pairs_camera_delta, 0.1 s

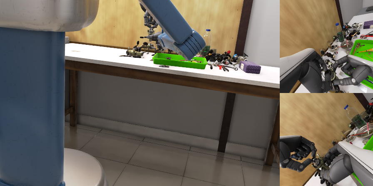R 82 -385 1905, -69 -14 71, 72 -4 69, 23, tips 21 43 176, 33 87 178, 9 88 177, -15 61 79, -31 59 72. L 79 -448 1905, -7 99 14, -69 6 -72, 5, tips 25 -46 156, 26 -82 157, 9 -63 107, -14 -58 95, -30 -56 85. Camera 1040, 8 -96 -28

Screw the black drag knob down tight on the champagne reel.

R: position x=+0 y=-1 z=+0 rotation rx=+0.1 ry=+0.0 rz=+0.0 grip=-15 thumb thumb_x=+5 thumb_y=+34 thumb_z=-12 index index_x=-3 index_y=-22 index_z=-9 middle middle_x=+0 middle_y=-13 middle_z=-5 ring ring_x=+0 ring_y=+0 ring_z=+0 little little_x=+1 little_y=-1 little_z=+0 | L: position x=+0 y=+0 z=+0 grip=-5 thumb thumb_x=-3 thumb_y=-6 thumb_z=-2 index index_x=+2 index_y=+5 index_z=-2 middle middle_x=+0 middle_y=+1 middle_z=+0 ring ring_x=+0 ring_y=+0 ring_z=+0 little little_x=+0 little_y=+0 little_z=+0
